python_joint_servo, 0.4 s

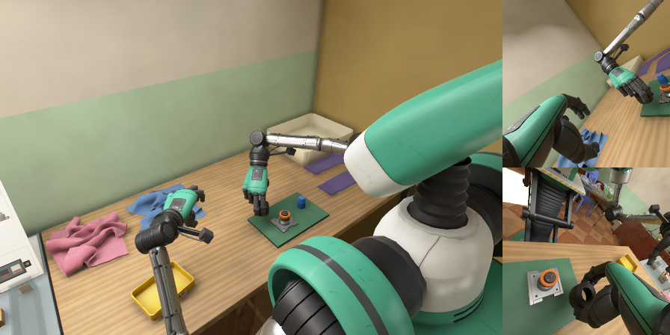R joints 90 8 -90 40 121 -94 -105, 540 -21 872, -1 -2 -100, -74 68 0, 40, tips 16 19 125, 25 73 125, 6 73 125, -10 43 56, -22 42 51. L joints 15 31 7 117 72 -59 -31, 534 201 969, 43 -38 -82, -61 55 -58, 53, tips 15 -13 124, 23 -81 125, 6 -81 126, -10 -40 66, -22 -39 59. Torso joints 233. Base. Camera -84 403 1530, 71 -44 -55, -54 -84 -2
right.servo_j([1.565, 0.132, -1.570, 0.703, 2.108, -1.639, -1.831])
right.gripper.move(0.040)
right.move_thumb(0.016, 0.019, 0.125)
right.move_index(0.025, 0.073, 0.125)
right.move_middle(0.006, 0.073, 0.125)
right.move_ring(-0.010, 0.043, 0.056)
right.move_little(-0.022, 0.042, 0.051)
left.servo_j([0.265, 0.548, 0.116, 2.038, 1.258, -1.033, -0.541])
left.gripper.move(0.053)
left.move_thumb(0.015, -0.013, 0.124)
left.move_index(0.023, -0.081, 0.125)
left.move_middle(0.006, -0.081, 0.126)
left.move_ring(-0.010, -0.040, 0.066)
left.move_little(-0.022, -0.039, 0.059)
torso.move(0.233)
base.move(0.000, 0.000, 0.000)

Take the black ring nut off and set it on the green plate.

right.servo_j([1.503, 0.214, -1.585, 0.814, 2.110, -1.450, -1.691])
right.gripper.move(0.025)
right.move_thumb(0.018, 0.044, 0.119)
right.move_index(0.023, 0.060, 0.122)
right.move_middle(0.006, 0.062, 0.122)
right.move_ring(-0.011, 0.043, 0.056)
right.move_little(-0.021, 0.041, 0.051)
left.servo_j([0.265, 0.548, 0.117, 2.039, 1.259, -1.033, -0.541])
left.move_middle(0.006, -0.081, 0.125)
left.move_ring(-0.010, -0.040, 0.065)
left.move_little(-0.021, -0.039, 0.059)
